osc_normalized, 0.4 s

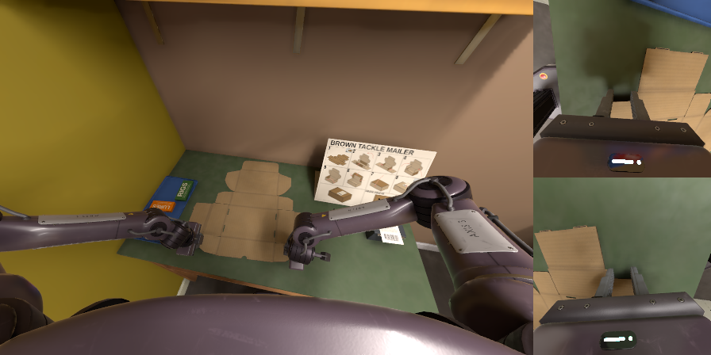R 330 -98 22, 23 -5 -97, -97 8 -23, 30. L 362 291 23, 23 1 -97, 97 -8 23, 30. Base. Head 2 52. Camera 129 5 757, 61 2 -79, 4 -100 0

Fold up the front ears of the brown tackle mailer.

[0.011, 0.140, 0.227, 0.160, 0.007, -0.136, 0.45, -0.014, -0.145, 0.226, -0.161, 0.036, 0.144, 0.45, 0.000, 0.000, 0.000, 0.000, 0.000]
